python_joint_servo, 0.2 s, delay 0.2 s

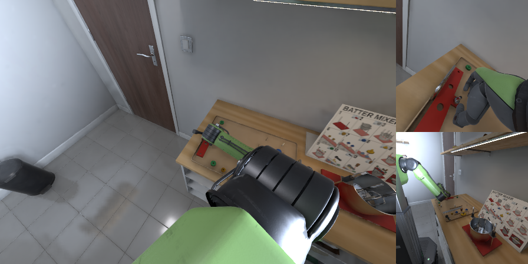R joints -12 37 117 -94 78, 376 -402 35, 0 0 -100, 39 -92 0, 21, tips 17 22 106, 17 72 108, 6 43 75, -10 40 66. Torso joints 730. Base. Head -41 53. Camera 106 -49 678, 46 -40 -79, -65 -76 0
arm.servo_j([-0.205, 0.648, 2.049, -1.641, 1.369])
arm.gripper.move(0.021)
arm.move_thumb(0.017, 0.022, 0.106)
arm.move_index(0.017, 0.072, 0.108)
arm.move_middle(0.006, 0.043, 0.075)
arm.move_ring(-0.010, 0.040, 0.066)
torso.move(0.730)
base.move(0.000, 0.000, 0.000)
head.move(-0.713, 0.919)

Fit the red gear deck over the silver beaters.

arm.servo_j([-0.201, 0.649, 2.057, -1.652, 1.368])
arm.move_thumb(0.017, 0.021, 0.106)
arm.move_index(0.016, 0.072, 0.108)
torso.move(0.692)
base.move(0.000, 0.000, 0.001)
head.move(-0.711, 0.919)
